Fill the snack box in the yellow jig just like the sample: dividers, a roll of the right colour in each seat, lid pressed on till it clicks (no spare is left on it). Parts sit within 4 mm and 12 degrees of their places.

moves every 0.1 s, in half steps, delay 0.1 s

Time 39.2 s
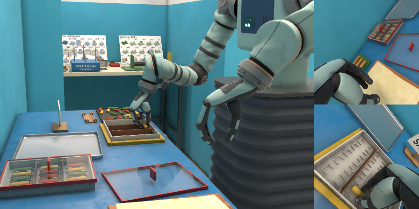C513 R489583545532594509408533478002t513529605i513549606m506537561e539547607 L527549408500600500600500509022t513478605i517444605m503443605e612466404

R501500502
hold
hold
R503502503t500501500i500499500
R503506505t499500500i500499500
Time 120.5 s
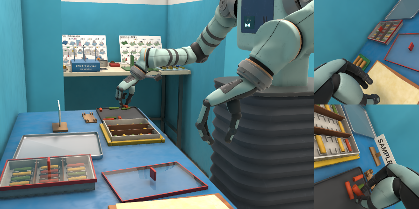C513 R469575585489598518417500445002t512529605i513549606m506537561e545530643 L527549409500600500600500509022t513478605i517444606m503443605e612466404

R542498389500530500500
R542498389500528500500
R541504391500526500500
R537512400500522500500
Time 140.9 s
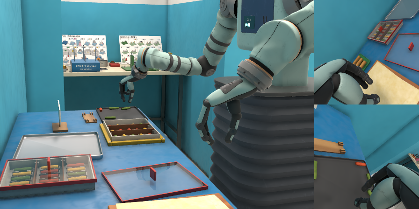C513 R469574610500600499424500565008t512524604i513553605m505536562e551541633 L527549409500600500600500509022t513478605i517444605m503443605e612466404

R493532587502536501500
R497548551502518501500
R498540522
R500522506
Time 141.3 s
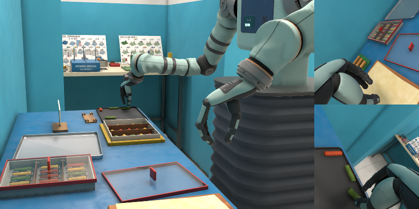C513 R467582626500600500440500580008t512524604i513553605m505536562e552540634 L527549409500600500600500509022t513478605i517444605m503443605e612466404

hold
hold
hold
R502506501
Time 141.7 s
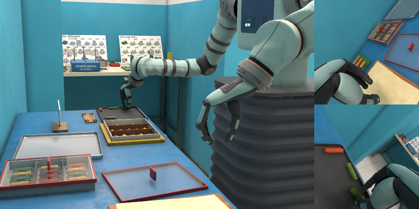C513 R467584626500600500440500580008t512524604i513553605m505536562e552540634 L527549409500600500600500509022t513478605i517444605m503443605e612466404

R502512501500498500500
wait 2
R501498502
hold
Rt500502500i500498500
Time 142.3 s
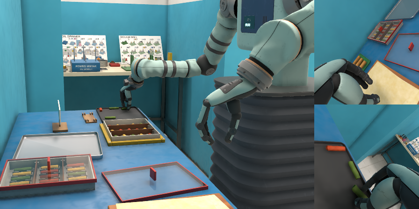C513 R467586626500600500439500579008t512524604i513553605m505536562e552540634 L527549409500600500600500509022t513478605i517444605m503443605e612466404

Rt500505500i500496500
R502500501i500496500
Rt500504500i500495500
Rt500504500i500495500
Rt500501500i500498500
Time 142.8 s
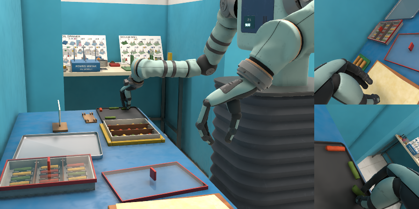C513 R467586626500600500439500579002t512528605i513550606m505536562e552540634 L527549409500600500600500509022t513478605i517444606m503443605e612466404

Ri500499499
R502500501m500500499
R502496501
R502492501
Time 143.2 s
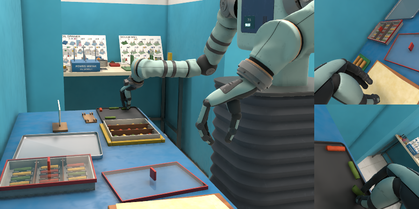C513 R467586626500600500439500579002t512529605i513550605m505537562e552540634 L527549409500600500600500509022t513478605i517444605m503443605e612466404

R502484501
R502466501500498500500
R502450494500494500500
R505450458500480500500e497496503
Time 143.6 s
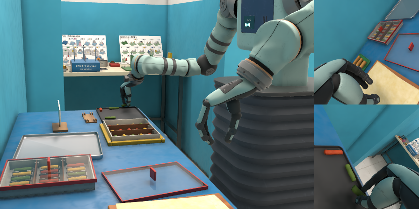C513 R467581626500600500438500579002t512528605i513550605m505537561e552540634 L527549409500600500600500509022t513478605i517444605m503443605e612466404

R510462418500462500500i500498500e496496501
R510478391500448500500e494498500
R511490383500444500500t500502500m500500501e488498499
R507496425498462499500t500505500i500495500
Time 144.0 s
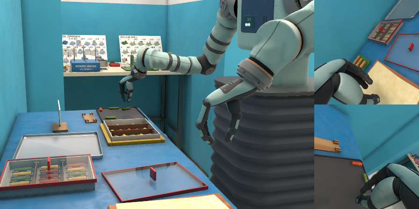C513 R469574607500600501417499556001t512529605i513548605m505536561e552540635 L527549409500600500600500509022t513478605i517444605m503443605e612466404

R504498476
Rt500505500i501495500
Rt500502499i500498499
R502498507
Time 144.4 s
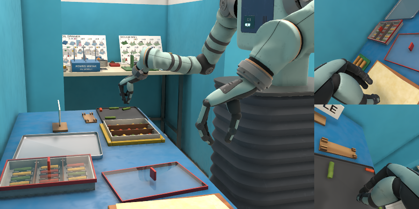C513 R469574601500600500412500547000t512534605i514544606m505536562e550539634 L527549409500600500600500509022t513478605i517444606m503443605e612466404

R500498523500504500500t500497500i499502500
R498498545500510500500t500494500i499509500
R498498570500520500500t500493500i498512500
R496500586500528500500i499510500
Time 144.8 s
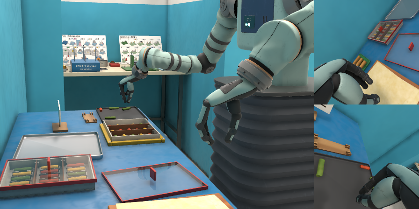C513 R469574608500600500414500552000t512529605i514546606m505537562e551538636 L527549408500600500600500509022t513478605i517444605m503443605e612466404

R495514588500530500500e510490517
R497526574500526500500e507492514
R499534543502518501500i500501500e505500503
R502534517502508501500
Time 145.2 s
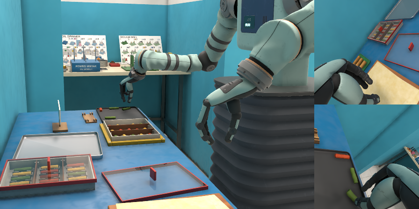C513 R468579624500600499427501568007t512525604i513554606m505537562e554537640 L527549409500600500600500509022t513478605i517444605m503443605e612466404

hold
R502502501
hold
hold
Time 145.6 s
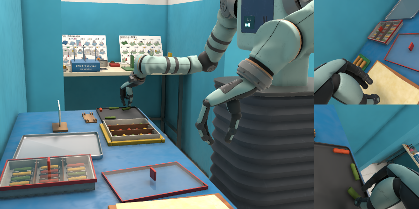C513 R468583625500600500428500569008t512525604i513554606m505537562e554537639 L527549409500600500600500509022t513478605i517444606m503443605e612466404

R502506501
R502514501
R502514499
R502508501
